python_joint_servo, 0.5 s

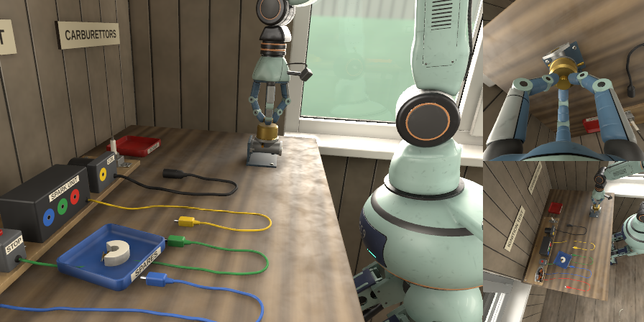R joints 25 -9 125 6 54 -52, 286 -130 115, 0 0 -100, 91 40 0, 18, tips 0 -17 146, 14 9 146, -15 8 146. Torso joints 179. Base. Camera 403 728 325, -6 -93 -36, -100 5 4
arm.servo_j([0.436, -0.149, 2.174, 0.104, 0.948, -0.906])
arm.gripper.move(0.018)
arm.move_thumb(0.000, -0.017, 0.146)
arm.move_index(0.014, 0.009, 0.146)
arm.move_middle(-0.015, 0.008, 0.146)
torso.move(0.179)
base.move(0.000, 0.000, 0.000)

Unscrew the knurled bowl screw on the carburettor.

arm.servo_j([0.437, -0.152, 2.174, 0.103, 0.949, -2.107])
arm.gripper.move(0.003)
arm.move_thumb(0.000, -0.004, 0.140)
arm.move_index(-0.001, -0.001, 0.137)
arm.move_middle(0.003, -0.001, 0.136)
